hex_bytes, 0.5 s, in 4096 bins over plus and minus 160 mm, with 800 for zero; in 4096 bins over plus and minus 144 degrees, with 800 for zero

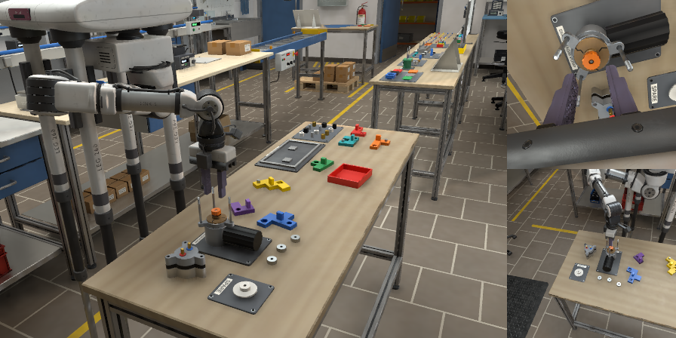R -117 477 1007, -1 100 0, 86 1 -50, 33. Base. Camera 628, -1 39 92, 100 4 0

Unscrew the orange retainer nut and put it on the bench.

80D805A41800800800B21800800800
